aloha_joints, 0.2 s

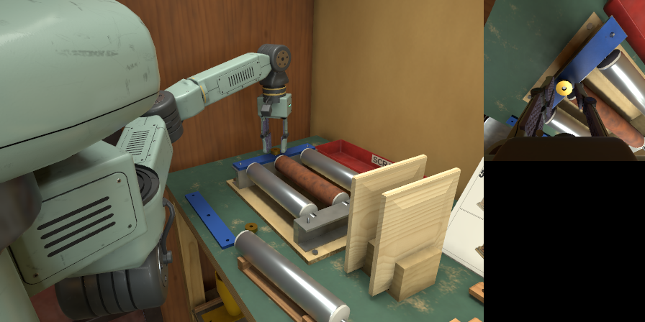R joints -52 101 83 61 83 101 149, 825 227 94, 0 0 -100, 36 -93 0, 36. Torso joints 610. Base. Camera 104 -343 477, 65 64 -42, 68 -73 -6
[-0.908, 1.761, 1.456, 1.067, 1.455, 1.757, 2.597, 0.30, 0.610, 0.000, 0.000, 0.000]

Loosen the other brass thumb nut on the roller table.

[-0.908, 1.759, 1.456, 1.068, 1.457, 1.756, 2.646, 0.30, 0.610, 0.000, 0.000, 0.000]
